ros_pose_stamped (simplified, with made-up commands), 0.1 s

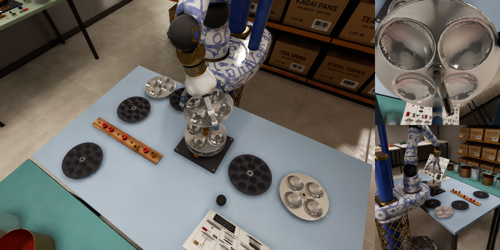R 408 166 1029, -8 26 -96, -24 93 27, 142, tips 0 -87 143, 74 42 143, -73 42 143. Base. Camera 783 339 1515, -48 -33 -82, -53 85 -3
pose: {position: {x: 0.4080, y: 0.1663, z: 1.0294}, orientation: {x: 0.125, y: -0.982, z: -0.136, w: 0.022}}
gripper: {position: 0.1421}
thumb: {thumb_x: 0.0000, thumb_y: -0.0871, thumb_z: 0.1427}
index: {index_x: 0.0745, index_y: 0.0421, index_z: 0.1430}
middle: {middle_x: -0.0730, middle_y: 0.0416, middle_z: 0.1430}
base: {forward: 0.0000, left: 0.0000, turn_left: 0.000}

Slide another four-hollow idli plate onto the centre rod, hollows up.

pose: {position: {x: 0.4070, y: 0.1704, z: 1.0278}, orientation: {x: 0.126, y: -0.982, z: -0.137, w: 0.022}}
gripper: {position: 0.1403}
thumb: {thumb_x: 0.0000, thumb_y: -0.0795, thumb_z: 0.1456}
index: {index_x: 0.0664, index_y: 0.0383, index_z: 0.1465}
middle: {middle_x: -0.0655, middle_y: 0.0383, middle_z: 0.1458}
base: {forward: -0.0001, left: 0.0001, turn_left: 0.000}
